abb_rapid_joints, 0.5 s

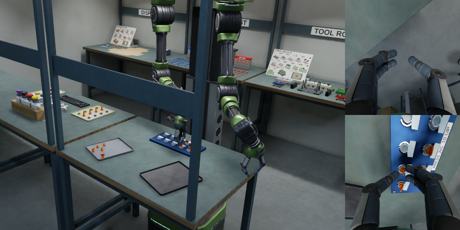R joints -63 -5 94 -29 -69 -120, 284 95 889, -11 -1 -99, -98 -15 11, 12, tips 0 -15 145, 12 14 147, -12 14 147. L joints 42 14 74 -40 -93 -83, 379 580 912, 0 0 -100, -75 66 0, 24, tips 0 21 145, 12 -20 147, -12 -20 146. Torso joints 800. Base. Camera 1707 1076 1727, -75 -55 -37, -60 80 4
T_ROB_R: MoveAbsJ [-62.8,-5.3,93.9,-28.6,-69.4,-120.2], vmax, fine, tool0;
T_ROB_R: g_MoveTo 11.9;
T_ROB_R: Set_thumb [0.0,-15.2,145.4];
T_ROB_R: Set_index [11.5,14.1,146.8];
T_ROB_R: Set_middle [-11.5,13.6,146.8];
T_ROB_L: MoveAbsJ [41.6,13.9,74.0,-39.6,-92.6,-83.2], vmax, fine, tool0;
T_ROB_L: g_MoveTo 24.0;
T_ROB_L: Set_thumb [0.0,21.2,145.3];
T_ROB_L: Set_index [11.5,-20.1,146.9];
T_ROB_L: Set_middle [-11.5,-19.7,146.3];
Set_torso [799.7];
Set_base [0.0,0.0,0.0];

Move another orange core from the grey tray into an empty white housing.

T_ROB_R: MoveAbsJ [-40.9,-9.6,100.5,-27.8,-70.5,-122.7], vmax, fine, tool0;
T_ROB_R: g_MoveTo 11.7;
T_ROB_R: Set_thumb [0.0,-14.5,145.5];
T_ROB_R: Set_index [11.5,13.7,146.9];
T_ROB_R: Set_middle [-11.5,13.7,146.8];
T_ROB_L: MoveAbsJ [41.6,14.0,73.9,-39.6,-92.6,-83.2], vmax, fine, tool0;
T_ROB_L: g_MoveTo 23.9;
T_ROB_L: Set_thumb [0.0,20.5,145.2];
T_ROB_L: Set_index [11.5,-20.7,146.9];
T_ROB_L: Set_middle [-11.5,-19.4,146.4];
Set_base [0.1,0.0,0.0];
